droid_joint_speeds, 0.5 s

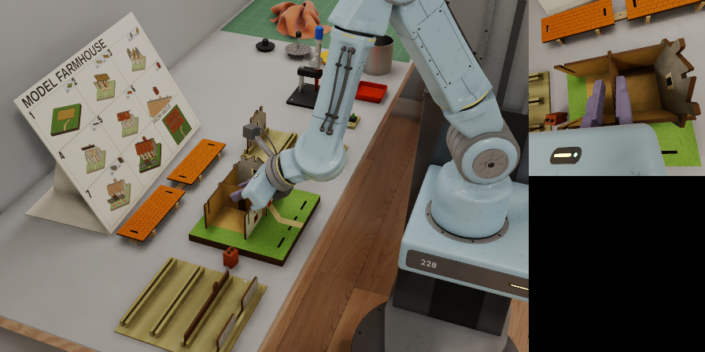R joints 67 26 22 138 -138 56 -40, 280 -407 64, 0 -79 -61, -100 0 0, 17. Torso joints 416. Base. Camera 1222 25 838, -75 -31 -58, -38 93 0

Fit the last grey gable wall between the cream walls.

[0.04, -0.25, 0.00, -0.11, 0.61, -0.11, -0.38, 0.76, -0.001, 0.000, 0.000, 0.000]
